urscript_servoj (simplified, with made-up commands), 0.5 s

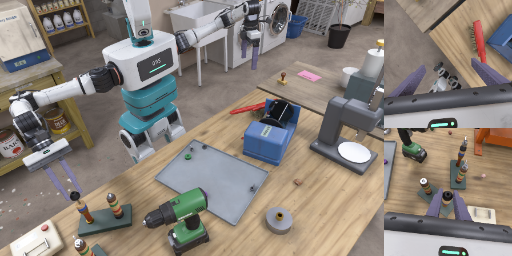R joints 90 109 -75 103 -85 64 -1, 420 -599 189, 64 -4 -76, -7 -100 -1, 28. L joints 122 72 -94 102 106 -113 89, 387 398 230, 0 0 -100, 83 -56 0, 128. Torso joints 382. Base. Camera 1075 -649 832, -58 51 -64, 71 70 -9
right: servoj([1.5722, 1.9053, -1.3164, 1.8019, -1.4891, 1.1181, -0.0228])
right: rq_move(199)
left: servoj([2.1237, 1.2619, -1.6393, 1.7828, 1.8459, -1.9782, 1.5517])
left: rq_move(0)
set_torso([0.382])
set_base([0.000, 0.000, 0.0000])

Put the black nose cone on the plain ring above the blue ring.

right: servoj([1.5320, 1.9294, -1.4024, 1.8314, -1.5069, 0.9943, -0.0240])
right: rq_move(175)
left: servoj([2.1244, 1.2648, -1.6388, 1.7839, 1.8457, -1.9788, 1.5502])
